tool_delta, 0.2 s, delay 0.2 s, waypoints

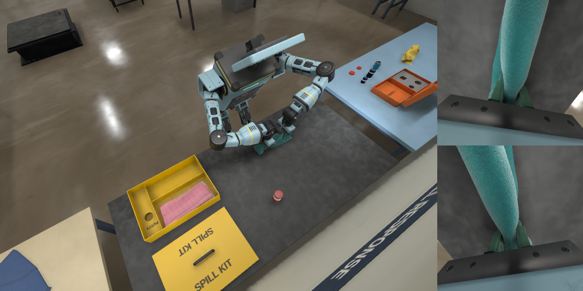R 240 1131 691, 0 100 0, 51 0 -86, 22. L 381 1127 785, 1 100 0, -52 0 85, 21. Base. Camera 1973, -5 85 53, 100 6 0

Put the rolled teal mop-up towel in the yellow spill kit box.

R486503420500499500494 L513496420500499500496 B500500500
